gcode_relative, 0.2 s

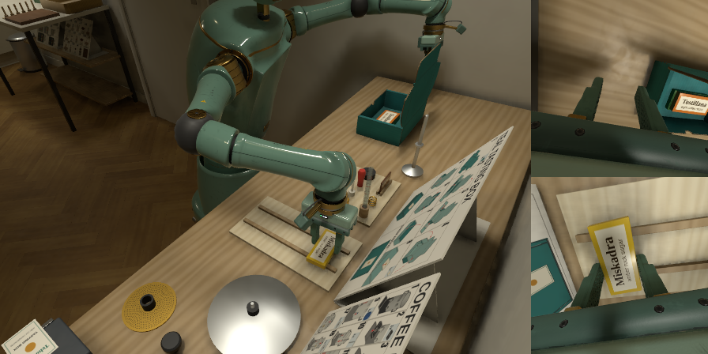R 529 -534 35, 0 -1 -100, -98 20 -1, 45. L 698 292 133, 12 -17 -98, -28 -95 14, 44. Base. Camera 625 -1056 666, -32 70 -63, 93 37 -6

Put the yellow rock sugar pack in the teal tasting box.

T1 G91 G1 X-1.3 Y1.1 Z21.1 A0.0 B0.0 C0.0 S41.4
T2 G91 G1 X0.3 Y0.0 Z-0.1
